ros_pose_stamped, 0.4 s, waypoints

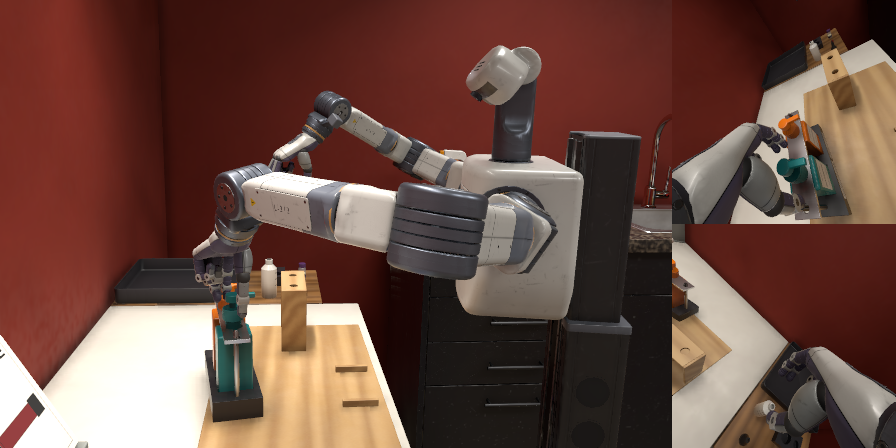R 518 -265 1090, 0 0 -100, 93 37 0, 52, tips 15 13 125, 24 80 126, 7 80 125, -10 40 66, -22 39 59. L 513 251 986, 0 0 -100, -61 79 0, 71, tips 15 -4 124, 23 -90 126, 6 -89 125, -10 -41 61, -22 -40 55. Base. Camera 233 1191 1317, 12 -97 -20, -99 -12 2
right_pose: {position: {x: 0.5180, y: -0.2650, z: 1.0895}, orientation: {x: 0.563, y: 0.827, z: 0.002, w: 0.000}}
right_gripper: {position: 0.0518}
right_thumb: {thumb_x: 0.0147, thumb_y: 0.0134, thumb_z: 0.1246}
right_index: {index_x: 0.0237, index_y: 0.0801, index_z: 0.1258}
right_middle: {middle_x: 0.0065, middle_y: 0.0804, middle_z: 0.1254}
right_ring: {ring_x: -0.0101, ring_y: 0.0401, ring_z: 0.0659}
right_little: {little_x: -0.0217, little_y: 0.0388, little_z: 0.0594}
left_pose: {position: {x: 0.5132, y: 0.2510, z: 0.9857}, orientation: {x: 0.325, y: -0.946, z: -0.001, w: 0.002}}
left_gripper: {position: 0.0706}
left_thumb: {thumb_x: 0.0149, thumb_y: -0.0038, thumb_z: 0.1244}
left_index: {index_x: 0.0233, index_y: -0.0896, index_z: 0.1257}
left_middle: {middle_x: 0.0062, middle_y: -0.0892, middle_z: 0.1250}
left_ring: {ring_x: -0.0100, ring_y: -0.0411, ring_z: 0.0606}
left_little: {little_x: -0.0220, little_y: -0.0403, little_z: 0.0550}
base: {forward: 0.0000, left: 0.0000, turn_left: 0.000}

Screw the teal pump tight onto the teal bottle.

right_pose: {position: {x: 0.5182, y: -0.2649, z: 1.0889}, orientation: {x: 0.563, y: 0.826, z: 0.002, w: 0.000}}
right_gripper: {position: 0.0517}
right_thumb: {thumb_x: 0.0146, thumb_y: 0.0136, thumb_z: 0.1246}
right_index: {index_x: 0.0243, index_y: 0.0803, index_z: 0.1258}
right_middle: {middle_x: 0.0065, middle_y: 0.0805, middle_z: 0.1254}
right_ring: {ring_x: -0.0102, ring_y: 0.0400, ring_z: 0.0658}
right_little: {little_x: -0.0214, little_y: 0.0388, little_z: 0.0594}
left_pose: {position: {x: 0.5453, y: 0.2499, z: 0.9938}, orientation: {x: 0.337, y: -0.942, z: -0.005, w: 0.001}}
left_gripper: {position: 0.0715}
left_thumb: {thumb_x: 0.0152, thumb_y: -0.0040, thumb_z: 0.1245}
left_index: {index_x: 0.0232, index_y: -0.0901, index_z: 0.1257}
left_middle: {middle_x: 0.0062, middle_y: -0.0898, middle_z: 0.1250}
left_ring: {ring_x: -0.0099, ring_y: -0.0411, ring_z: 0.0655}
left_little: {little_x: -0.0214, little_y: -0.0391, little_z: 0.0599}
base: {forward: 0.0000, left: 0.0001, turn_left: 0.000}
